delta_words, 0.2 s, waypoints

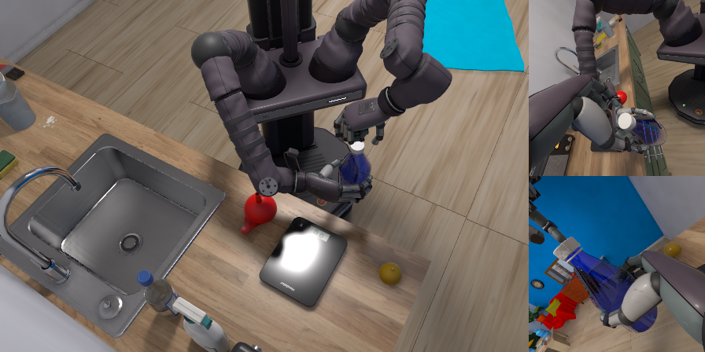R 169 972 663, 80 19 56, 57 0 -82, 69, tips 15 2 140, 21 86 140, 4 87 141, -12 89 136, -28 86 121. L 160 828 655, 0 100 0, 98 0 -20, 40, tips 15 -3 140, 15 -81 141, 7 -35 80, -9 -32 70, -22 -31 62. Camera 1109, -7 83 56, 100 9 0

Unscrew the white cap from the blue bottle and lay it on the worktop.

R up 1 tipaway 0 close 15t500543492i499473494m500487497r501492499l500496501 L down 3 cw 1 open 1t500500500i501500500m500500500r500500500l500500500
